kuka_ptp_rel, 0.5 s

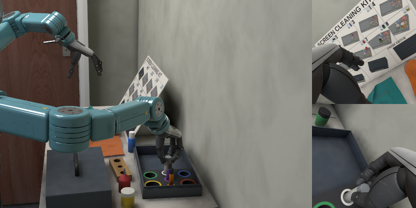R joints 103 55 -94 88 81 -50 19, 635 -287 74, -2 4 -100, 95 32 -1, 12, tips 16 34 124, 21 59 125, 4 62 125. L joints 131 54 -95 123 78 -83 71, 504 200 231, 0 0 -100, -100 0 0, 96, tips 15 12 123, 21 -106 124, 4 -106 125. Torso joints 199. Base. Camera 113 -1360 665, 39 86 -33, 92 -40 3

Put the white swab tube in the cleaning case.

R: GRIP(19.4)
R: SET_thumb({thumb_x -0.1, thumb_y -9.4, thumb_z 2.3})
R: SET_index({index_x 0.9, index_y 8.3, index_z 2.0})
R: SET_middle({middle_x -0.2, middle_y 7.3, middle_z 1.3})
